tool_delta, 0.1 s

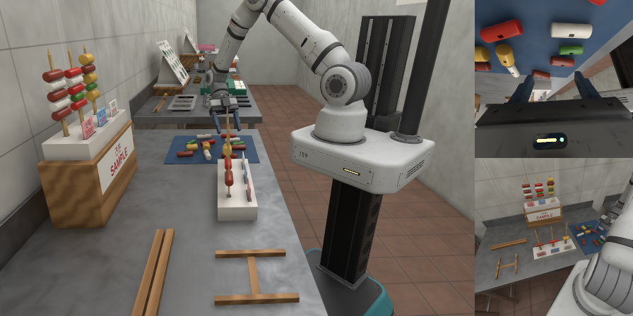R -28 375 1162, 26 77 -58, 91 0 41, 74. Base. Camera 451, 1 39 92, 100 -1 0

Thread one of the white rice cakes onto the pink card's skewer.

R529523492509500511500 B500500500
